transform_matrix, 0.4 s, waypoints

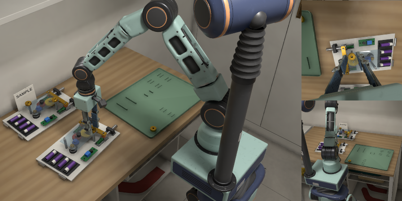R 476 190 93, 0 0 -100, -27 96 0, 35. Base. Camera -357 794 1068, 50 -58 -64, -75 -66 0
matrix: -0.963 -0.271 0.003 0.476 -0.271 0.963 -0.004 0.190 -0.001 -0.005 -1.000 0.093; gripper: 0.035
base: 0.000 0.000 0.000

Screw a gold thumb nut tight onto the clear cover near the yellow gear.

matrix: -0.965 -0.263 0.002 0.476 -0.263 0.965 -0.005 0.190 -0.001 -0.005 -1.000 0.093; gripper: 0.018
